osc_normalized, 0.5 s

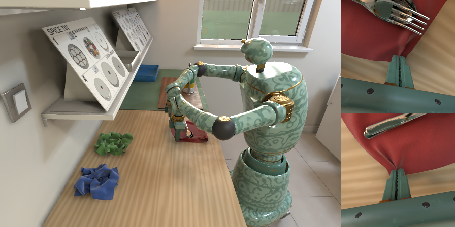R 611 -8 13, 1 0 -100, -5 100 0, 2. L 581 152 13, 1 -1 -100, -23 97 -1, 2. Base. Camera 615 1111 676, 0 -88 -47, -100 -1 2

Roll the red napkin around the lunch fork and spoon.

[-0.023, -0.009, 0.046, 0.012, -0.016, 0.013, 0.99, -0.012, 0.002, 0.034, 0.001, -0.021, 0.000, 0.98, 0.000, 0.000, 0.000]
